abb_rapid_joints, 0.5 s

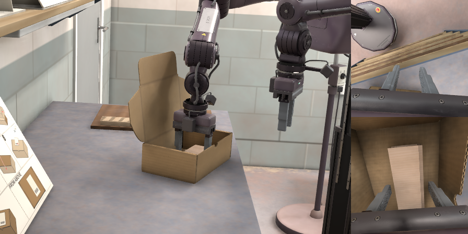R joints 79 -4 -116 59 -63 3 113, 497 37 895, 0 0 -100, -68 73 0, 76. L joints 99 69 -111 131 -78 -5 106, 344 259 1041, 0 0 -100, 70 71 0, 40. Torso joints 870. Base. Camera 1077 1451 1412, -34 -91 -26, -94 33 5
T_ROB_R: MoveAbsJ [79.4,-4.4,-115.7,58.7,-63.3,3.0,113.4], vmax, fine, tool0;
T_ROB_R: g_MoveTo 76.1;
T_ROB_L: MoveAbsJ [99.4,68.7,-110.9,130.7,-78.4,-5.4,106.1], vmax, fine, tool0;
T_ROB_L: g_MoveTo 39.9;
Set_torso [869.8];
Set_base [0.0,0.0,0.0];

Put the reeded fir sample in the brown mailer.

T_ROB_R: MoveAbsJ [84.7,-1.0,-111.1,66.4,-68.6,3.0,116.1], vmax, fine, tool0;
T_ROB_L: MoveAbsJ [99.4,68.7,-110.9,130.8,-78.4,-5.4,106.2], vmax, fine, tool0;
Set_base [0.0,0.2,0.0];
